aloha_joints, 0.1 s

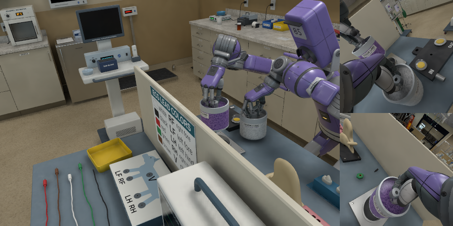R joints 143 18 -72 68 -98 85 -154, 628 -7 213, 0 0 -100, 89 45 0, 21, tips 15 28 124, 24 63 126, 7 65 125, -10 42 57. L joints 145 30 -81 124 79 -87 77, 442 -12 112, 0 0 -100, -95 32 0, 21, tips 15 -28 124, 24 -63 126, 6 -64 125, -10 -42 57. Torso joints 298. Base. Camera 1083 816 679, -28 -84 -47, -93 36 -10
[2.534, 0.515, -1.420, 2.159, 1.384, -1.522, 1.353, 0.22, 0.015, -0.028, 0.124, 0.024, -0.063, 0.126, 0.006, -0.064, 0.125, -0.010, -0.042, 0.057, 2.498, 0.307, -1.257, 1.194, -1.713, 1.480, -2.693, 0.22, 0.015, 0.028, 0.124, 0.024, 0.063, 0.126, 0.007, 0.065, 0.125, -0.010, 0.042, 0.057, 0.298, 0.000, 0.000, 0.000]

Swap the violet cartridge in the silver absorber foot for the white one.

[2.606, 0.500, -1.364, 2.049, 1.488, -1.554, 1.256, 0.06, 0.017, -0.052, 0.115, 0.022, -0.051, 0.122, 0.006, -0.053, 0.120, -0.010, -0.043, 0.056, 2.586, 0.237, -1.233, 1.022, -1.677, 1.539, -2.780, 0.07, 0.017, 0.052, 0.116, 0.022, 0.050, 0.121, 0.006, 0.054, 0.120, -0.010, 0.043, 0.056, 0.301, 0.000, 0.000, 0.000]
